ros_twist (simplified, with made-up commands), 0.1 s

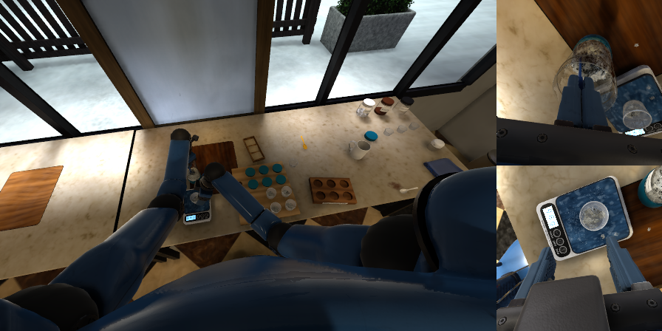R 460 139 159, 7 41 -91, 98 -17 0, 66. L 649 203 143, 7 15 -99, -73 -67 -15, 6. Base. Head -10 57. Camera 98 -12 923, 53 -10 -84, -18 -98 0

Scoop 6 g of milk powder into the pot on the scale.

right_twist: {linear: {x: 0.000, y: 0.000, z: 0.000}, angular: {x: 0.00, y: 0.00, z: 0.00}}
right_gripper: {position: 0.066}
left_twist: {linear: {x: -0.020, y: -0.001, z: 0.027}, angular: {x: 0.08, y: 0.34, z: 0.00}}
left_gripper: {position: 0.000}
cmd_vel: {linear: {x: 0.000, y: 0.000}, angular: {z: 0.00}}
head: {pan: 0.00, tilt: 0.00}
